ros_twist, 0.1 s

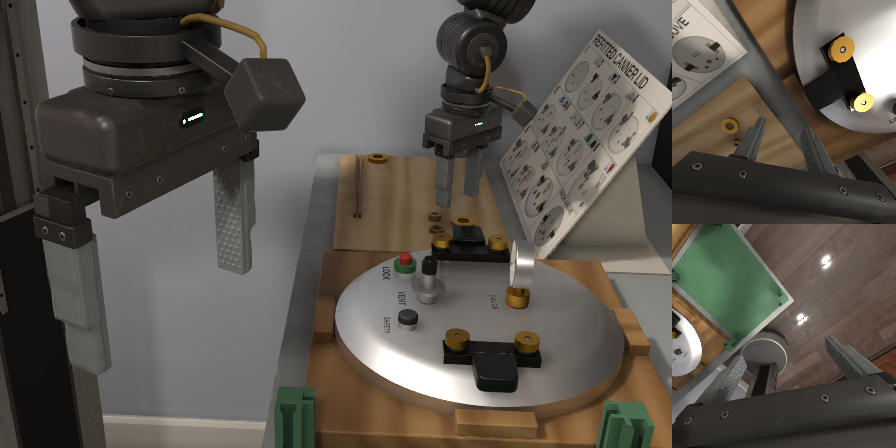R 502 -329 335, 0 0 -100, 0 -100 0, 110. L 403 373 119, 0 0 -100, -31 -95 0, 49. Base. Camera 777 -625 567, -45 78 -43, 86 50 2

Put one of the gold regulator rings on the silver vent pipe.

right_twist: {linear: {x: 0.000, y: 0.000, z: 0.000}, angular: {x: 0.00, y: 0.00, z: 0.00}}
right_gripper: {position: 0.110}
left_twist: {linear: {x: -0.062, y: 0.232, z: -0.079}, angular: {x: -0.01, y: 0.00, z: 0.71}}
left_gripper: {position: 0.049}
cmd_vel: {linear: {x: 0.000, y: 0.000}, angular: {z: 0.00}}
